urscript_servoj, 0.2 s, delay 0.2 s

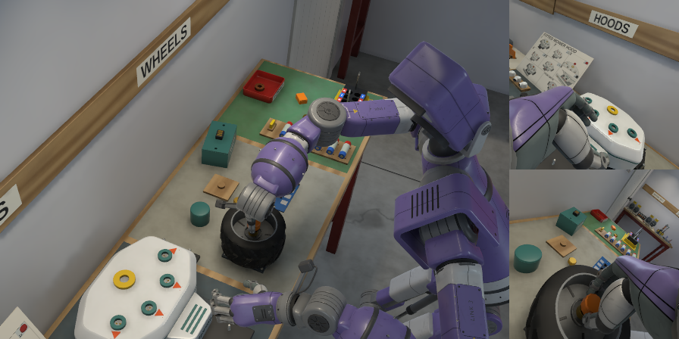R joints 117 -16 -102 57 88 -116 162, 482 76 969, 0 0 -100, -4 -100 0, 26, tips 14 26 124, 25 66 126, 6 66 125, -10 43 56. L joints -21 70 53 123 71 -40 78, 479 369 1091, 50 -65 -57, -79 -61 -1, 53, tips 15 -13 124, 21 -81 125, 4 -81 125, -13 -81 122. Torso joints 441. Base. Camera 369 1076 2149, 9 -71 -70, -98 -19 7
servoj([2.0368, -0.2758, -1.7848, 0.9915, 1.5325, -2.0211, 2.8359]) # right
rq_move(187) # right
set_thumb([0.014, 0.026, 0.124]) # right
set_index([0.025, 0.066, 0.126]) # right
set_middle([0.006, 0.066, 0.125]) # right
set_ring([-0.010, 0.043, 0.056]) # right
servoj([-0.3656, 1.2277, 0.9270, 2.1475, 1.2443, -0.6899, 1.3642]) # left
rq_move(113) # left
set_thumb([0.015, -0.013, 0.124]) # left
set_index([0.021, -0.081, 0.125]) # left
set_middle([0.004, -0.081, 0.125]) # left
set_ring([-0.013, -0.081, 0.122]) # left
set_torso([0.441])
set_base([0.000, 0.000, 0.0000])

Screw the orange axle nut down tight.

servoj([2.0525, -0.2226, -1.7823, 1.1515, 1.4454, -1.9844, 2.7182]) # right
rq_move(178) # right
set_thumb([0.014, 0.024, 0.124]) # right
set_index([0.024, 0.068, 0.126]) # right
set_middle([0.006, 0.069, 0.125]) # right
servoj([-0.3649, 1.2281, 0.9282, 2.1484, 1.2440, -0.6912, 1.3656]) # left
rq_move(114) # left
set_thumb([0.015, -0.012, 0.124]) # left
set_middle([0.004, -0.080, 0.125]) # left
set_ring([-0.013, -0.082, 0.121]) # left
set_base([0.000, 0.000, 0.0001])
